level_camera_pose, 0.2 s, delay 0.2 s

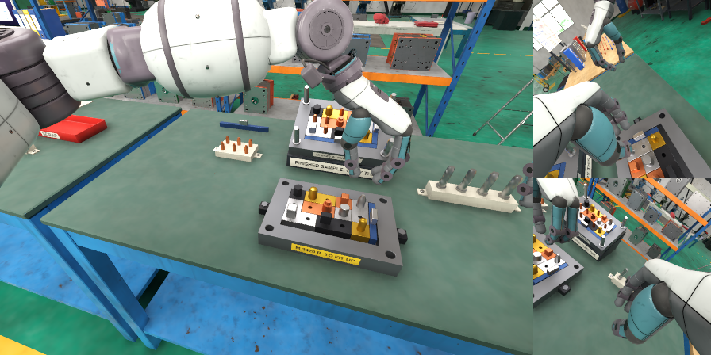R 416 252 255, 0 100 0, 11 0 99, 23, tips 21 36 153, 33 79 155, 9 80 155. L 191 273 376, 2 100 -3, -97 2 24, 20, tips 21 -38 153, 34 -78 154, 9 -78 154. Base. Camera 425, 0 61 79, 100 0 0
R604563314500600500511500599023t500500500i500500500m500500500 L548568344502600497403502524020t500500500i500500500m500500500 B500500500

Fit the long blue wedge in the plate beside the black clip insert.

Rt499499500 L526560354501600497403502525019m500501500
